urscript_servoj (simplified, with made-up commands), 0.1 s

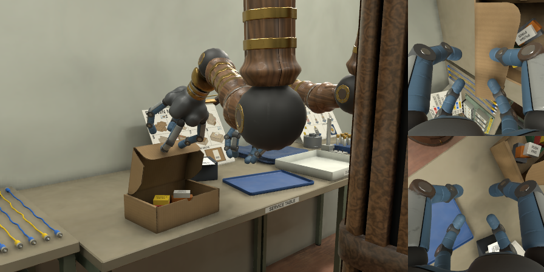R joints 8 7 8 92 24 -106 -23, 571 -249 145, -2 42 -91, 98 21 7, 70, tips 0 -44 179, 45 0 179, 0 45 179, -45 0 179. L joints -10 -7 -21 114 -25 -72 78, 604 37 242, 67 4 -74, -48 -73 -48, 73, tips 0 46 178, 47 -1 179, 0 -47 179, -47 0 179. Torso joints 639. Base. Camera -329 709 442, 74 -65 -17, -66 -75 0
right: servoj([0.1318, 0.1247, 0.1341, 1.6085, 0.4156, -1.8482, -0.3957])
right: rq_move(164)
right: set_thumb([0.000, -0.044, 0.179])
right: set_index([0.045, 0.000, 0.179])
right: set_middle([0.000, 0.045, 0.179])
right: set_ring([-0.045, 0.000, 0.179])
left: servoj([-0.1697, -0.1249, -0.3655, 1.9939, -0.4423, -1.2528, 1.3620])
left: rq_move(160)
left: set_thumb([0.000, 0.046, 0.178])
left: set_index([0.047, -0.001, 0.179])
left: set_middle([0.000, -0.047, 0.179])
left: set_ring([-0.047, 0.000, 0.179])
set_torso([0.639])
set_base([0.000, 0.000, 0.0000])

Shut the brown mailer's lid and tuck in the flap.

right: servoj([0.1318, 0.1241, 0.1342, 1.6093, 0.4160, -1.8489, -0.3956])
right: set_thumb([0.000, -0.045, 0.180])
left: servoj([-0.1522, -0.0418, -0.3585, 1.9613, -0.3075, -1.4401, 1.3119])
left: rq_move(159)
left: set_thumb([0.000, 0.046, 0.179])
left: set_index([0.047, 0.000, 0.180])
left: set_ring([-0.052, 0.002, 0.180])
set_base([0.000, 0.000, 0.0001])
